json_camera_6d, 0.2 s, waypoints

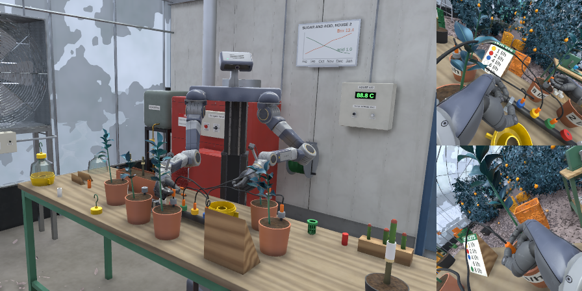R -176 197 1447, 70 44 -56, -63 2 -78, 2, tips 19 34 106, 19 57 108, 7 45 62, -10 43 55, -22 42 51. L 62 180 1568, -85 53 1, -10 -18 98, 13, tips 17 -27 107, 17 -67 108, 7 -44 74, -10 -40 66, -21 -39 59. Base. Camera 624, 3 -98 -18
{"right": {"position": [-0.176, 0.197, 1.447], "rotation": [0.331, -0.897, -0.293, -0.628, 0.023, -0.778], "gripper": 0.002, "thumb": [0.019, 0.034, 0.106], "index": [0.019, 0.057, 0.108], "middle": [0.007, 0.045, 0.062], "ring": [-0.010, 0.043, 0.055], "little": [-0.022, 0.042, 0.051]}, "left": {"position": [0.062, 0.180, 1.568], "rotation": [-0.519, -0.829, -0.209, -0.104, -0.181, 0.978], "gripper": 0.013, "thumb": [0.017, -0.027, 0.107], "index": [0.017, -0.067, 0.108], "middle": [0.007, -0.044, 0.074], "ring": [-0.010, -0.040, 0.066], "little": [-0.021, -0.039, 0.059]}, "base": [0.000, 0.000, 0.000]}

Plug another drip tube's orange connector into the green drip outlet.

{"right": {"position": [-0.177, 0.201, 1.448], "rotation": [0.329, -0.898, -0.293, -0.628, 0.024, -0.778], "gripper": 0.000, "thumb": [0.020, 0.045, 0.101], "index": [0.022, 0.045, 0.100], "middle": [0.007, 0.045, 0.062], "ring": [-0.010, 0.044, 0.056], "little": [-0.021, 0.042, 0.051]}, "left": {"position": [0.063, 0.180, 1.568], "rotation": [-0.519, -0.829, -0.209, -0.104, -0.181, 0.978], "gripper": 0.013, "thumb": [0.017, -0.027, 0.107], "index": [0.017, -0.068, 0.108], "middle": [0.007, -0.044, 0.074], "ring": [-0.010, -0.040, 0.066], "little": [-0.021, -0.039, 0.059]}, "base": [0.000, 0.000, 0.000]}
